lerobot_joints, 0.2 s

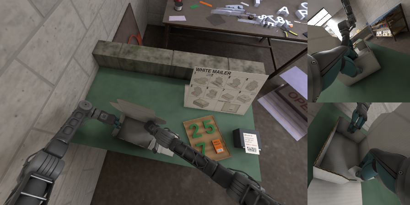R joints 5 20 -52 96 1 -47 12, 403 0 903, 12 -7 -99, 73 69 4, 0, tips 13 40 123, 16 54 126, 7 45 63, -10 43 55. L joints 34 28 -47 43 106 -88 -123, 448 216 908, -13 -35 -93, 36 85 -38, 4, tips 18 -44 122, 26 -62 126, 6 -63 125, -10 -43 55. Torso joints 596. Base. Head -5 66. Camera 220 -5 1737, 41 -3 -91, -9 -100 0
{"right_j1.pos": 5.0, "right_j2.pos": 19.5, "right_j3.pos": -51.7, "right_j4.pos": 96.4, "right_j5.pos": 0.8, "right_j6.pos": -46.9, "right_j7.pos": 11.8, "right_grip.pos": 0, "right_thumb_x.pos": 13.0, "right_thumb_y.pos": 40.0, "right_thumb_z.pos": 123.3, "right_index_x.pos": 16.2, "right_index_y.pos": 53.5, "right_index_z.pos": 126.2, "right_middle_x.pos": 6.6, "right_middle_y.pos": 45.2, "right_middle_z.pos": 62.9, "right_ring_x.pos": -10.2, "right_ring_y.pos": 43.1, "right_ring_z.pos": 55.4, "left_j1.pos": 33.8, "left_j2.pos": 27.5, "left_j3.pos": -47.3, "left_j4.pos": 42.8, "left_j5.pos": 105.7, "left_j6.pos": -87.5, "left_j7.pos": -122.8, "left_grip.pos": 4, "left_thumb_x.pos": 18.0, "left_thumb_y.pos": -43.6, "left_thumb_z.pos": 122.4, "left_index_x.pos": 25.7, "left_index_y.pos": -61.8, "left_index_z.pos": 126.1, "left_middle_x.pos": 6.5, "left_middle_y.pos": -63.0, "left_middle_z.pos": 124.9, "left_ring_x.pos": -9.9, "left_ring_y.pos": -43.1, "left_ring_z.pos": 55.4, "t1.pos": 595.9, "forward.pos": 0.0, "left.pos": 0.0, "turn_left.pos": 0.0, "pan.pos": -5.1, "tilt.pos": 66.0}

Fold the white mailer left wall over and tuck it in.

{"right_j1.pos": 4.4, "right_j2.pos": 21.6, "right_j3.pos": -52.2, "right_j4.pos": 98.5, "right_j5.pos": 2.5, "right_j6.pos": -47.1, "right_j7.pos": 10.9, "right_grip.pos": 0, "right_thumb_x.pos": 14.8, "right_thumb_y.pos": 35.1, "right_thumb_z.pos": 123.5, "right_index_x.pos": 15.3, "right_index_y.pos": 58.5, "right_index_z.pos": 125.5, "right_middle_x.pos": 6.6, "right_middle_y.pos": 45.1, "right_middle_z.pos": 62.9, "right_ring_x.pos": -10.2, "right_ring_y.pos": 43.2, "right_ring_z.pos": 55.4, "left_j1.pos": 33.5, "left_j2.pos": 26.2, "left_j3.pos": -47.8, "left_j4.pos": 41.1, "left_j5.pos": 105.2, "left_j6.pos": -86.7, "left_j7.pos": -123.5, "left_grip.pos": 0, "left_thumb_x.pos": 19.6, "left_thumb_y.pos": -69.0, "left_thumb_z.pos": 109.6, "left_index_x.pos": 21.3, "left_index_y.pos": -43.3, "left_index_z.pos": 119.3, "left_middle_x.pos": 5.4, "left_middle_y.pos": -49.2, "left_middle_z.pos": 118.7, "left_ring_x.pos": -9.8, "left_ring_y.pos": -43.2, "left_ring_z.pos": 55.3, "t1.pos": 595.3, "forward.pos": 0.0, "left.pos": 0.0, "turn_left.pos": 0.0, "pan.pos": -5.1, "tilt.pos": 66.0}
